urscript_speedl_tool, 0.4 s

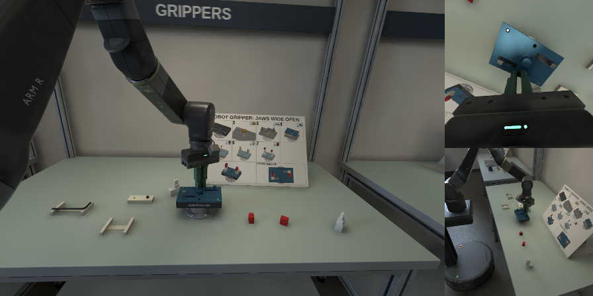R -60 318 579, -1 100 0, -82 0 -58, 9. Base. Camera 396, 1 32 95, 100 -4 0

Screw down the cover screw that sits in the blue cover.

speedl(in_tool([0.000, 0.000, 0.000, 0.02, 0.00, 2.04]), a=5)
rq_move(254)
set_base([0.000, 0.000, 0.000])
